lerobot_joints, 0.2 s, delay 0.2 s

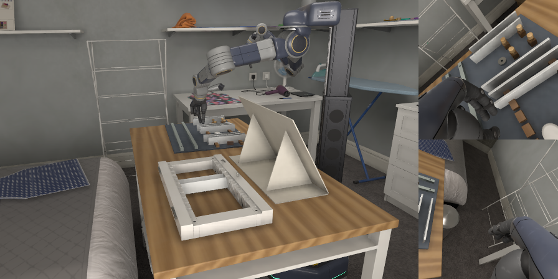R joints 85 63 -50 116 67 -100 11, 399 -381 327, 0 0 -100, 100 0 0, 96, tips 15 -12 123, 21 106 124, 4 106 125, -13 107 122, -28 104 102. L joints 31 79 -109 80 89 -39 -12, 512 50 91, -6 8 -100, -49 86 10, 14, tips 15 -32 125, 24 -62 125, 7 -61 125, -10 -40 67, -21 -39 60. Torso joints 644. Base. Camera 32 1495 490, 28 -91 -31, -96 -29 -2
{"right_j1.pos": 84.6, "right_j2.pos": 62.9, "right_j3.pos": -49.7, "right_j4.pos": 116.4, "right_j5.pos": 67.4, "right_j6.pos": -99.6, "right_j7.pos": 11.4, "right_grip.pos": 100, "right_thumb_x.pos": 14.9, "right_thumb_y.pos": -12.1, "right_thumb_z.pos": 123.1, "right_index_x.pos": 21.1, "right_index_y.pos": 105.7, "right_index_z.pos": 124.2, "right_middle_x.pos": 4.0, "right_middle_y.pos": 106.3, "right_middle_z.pos": 125.3, "right_ring_x.pos": -12.5, "right_ring_y.pos": 106.7, "right_ring_z.pos": 121.6, "right_little_x.pos": -28.1, "right_little_y.pos": 104.4, "right_little_z.pos": 102.2, "left_j1.pos": 30.7, "left_j2.pos": 78.5, "left_j3.pos": -109.0, "left_j4.pos": 80.0, "left_j5.pos": 88.8, "left_j6.pos": -38.6, "left_j7.pos": -11.7, "left_grip.pos": 15, "left_thumb_x.pos": 14.5, "left_thumb_y.pos": -32.1, "left_thumb_z.pos": 124.7, "left_index_x.pos": 23.6, "left_index_y.pos": -61.6, "left_index_z.pos": 125.4, "left_middle_x.pos": 6.7, "left_middle_y.pos": -61.3, "left_middle_z.pos": 125.4, "left_ring_x.pos": -9.6, "left_ring_y.pos": -39.9, "left_ring_z.pos": 66.6, "left_little_x.pos": -21.2, "left_little_y.pos": -39.3, "left_little_z.pos": 59.8, "t1.pos": 644.0, "forward.pos": 0.0, "left.pos": 0.0, "turn_left.pos": 0.0}

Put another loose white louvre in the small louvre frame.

{"right_j1.pos": 84.6, "right_j2.pos": 62.9, "right_j3.pos": -49.7, "right_j4.pos": 116.4, "right_j5.pos": 67.5, "right_j6.pos": -99.6, "right_j7.pos": 11.4, "right_grip.pos": 100, "right_thumb_x.pos": 14.9, "right_thumb_y.pos": -12.0, "right_thumb_z.pos": 123.1, "right_index_x.pos": 21.1, "right_index_y.pos": 105.6, "right_index_z.pos": 124.3, "right_middle_x.pos": 3.9, "right_middle_y.pos": 106.3, "right_middle_z.pos": 125.3, "right_ring_x.pos": -12.6, "right_ring_y.pos": 106.7, "right_ring_z.pos": 121.6, "right_little_x.pos": -28.2, "right_little_y.pos": 104.3, "right_little_z.pos": 102.2, "left_j1.pos": 16.0, "left_j2.pos": 75.9, "left_j3.pos": -106.6, "left_j4.pos": 70.5, "left_j5.pos": 84.3, "left_j6.pos": -33.3, "left_j7.pos": -4.2, "left_grip.pos": 15, "left_thumb_x.pos": 14.6, "left_thumb_y.pos": -32.7, "left_thumb_z.pos": 124.8, "left_index_x.pos": 23.6, "left_index_y.pos": -61.6, "left_index_z.pos": 125.4, "left_middle_x.pos": 6.7, "left_middle_y.pos": -60.8, "left_middle_z.pos": 125.5, "left_ring_x.pos": -9.6, "left_ring_y.pos": -39.2, "left_ring_z.pos": 67.2, "left_little_x.pos": -21.0, "left_little_y.pos": -39.3, "left_little_z.pos": 59.9, "t1.pos": 644.1, "forward.pos": 0.1, "left.pos": 0.1, "turn_left.pos": 0.0}
